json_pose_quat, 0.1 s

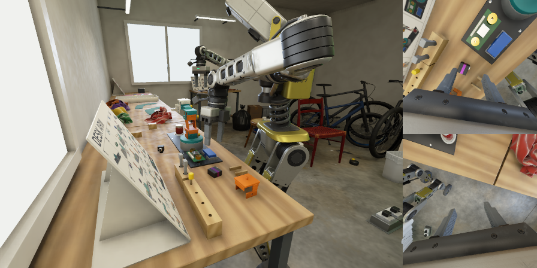R 330 -390 267, 0 0 -100, 74 -68 0, 64. L 323 245 120, 7 3 -100, -74 -67 -7, 58. Base. Camera 405 864 352, -6 -95 -32, -100 6 -1
{"right": {"position": [0.330, -0.390, 0.267], "rotation": [0.000, -0.916, -0.402, -0.003], "gripper": 0.064}, "left": {"position": [0.323, 0.245, 0.120], "rotation": [0.029, -0.914, 0.404, -0.027], "gripper": 0.058}, "base": [0.000, 0.000, 0.000]}

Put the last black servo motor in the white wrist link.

{"left": {"position": [0.318, 0.281, 0.079], "rotation": [0.013, -0.885, 0.465, -0.005]}}
